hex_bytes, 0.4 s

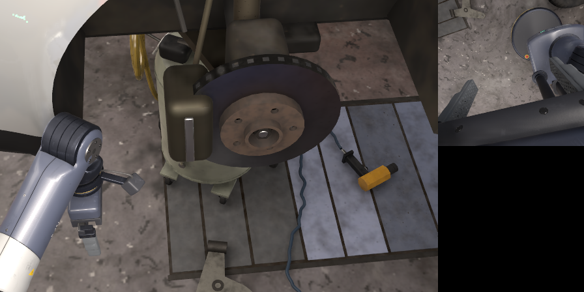R -199 949 549, 0 100 0, 11 0 -99, 108. Camera 2355, 1 80 60, 100 -2 0

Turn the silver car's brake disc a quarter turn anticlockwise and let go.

9B8847787A468307DE37D
